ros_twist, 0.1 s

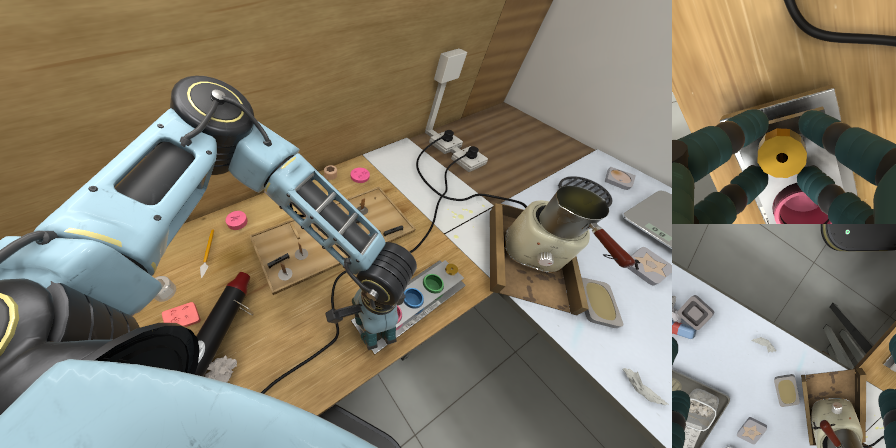R 271 -412 470, 0 0 -100, 0 100 0, 112, tips 19 -66 131, 19 66 131, -19 66 131, -19 -66 131. L 323 52 52, -1 1 -100, 74 67 0, 16, tips 18 16 131, 19 -16 131, -19 -17 130, -19 16 131. Base. Head 26 51. Camera 120 31 627, 56 27 -78, 44 -90 0

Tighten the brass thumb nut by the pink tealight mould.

right_twist: {linear: {x: 0.000, y: 0.000, z: 0.000}, angular: {x: 0.00, y: 0.00, z: 0.00}}
right_gripper: {position: 0.112}
right_thumb: {thumb_x: 0.000, thumb_y: 0.000, thumb_z: 0.000}
right_index: {index_x: 0.000, index_y: 0.000, index_z: 0.000}
right_middle: {middle_x: 0.000, middle_y: 0.000, middle_z: 0.000}
right_ring: {ring_x: 0.000, ring_y: 0.000, ring_z: 0.000}
left_twist: {linear: {x: 0.000, y: 0.000, z: 0.000}, angular: {x: 0.02, y: 0.02, z: 1.06}}
left_gripper: {position: 0.015}
left_thumb: {thumb_x: 0.000, thumb_y: 0.042, thumb_z: 0.015}
left_index: {index_x: 0.000, index_y: -0.044, index_z: 0.019}
left_middle: {middle_x: 0.000, middle_y: -0.039, middle_z: 0.019}
left_ring: {ring_x: 0.000, ring_y: 0.050, ring_z: 0.020}
cmd_vel: {linear: {x: 0.000, y: 0.000}, angular: {z: 0.00}}
head: {pan: 0.00, tilt: 0.00}
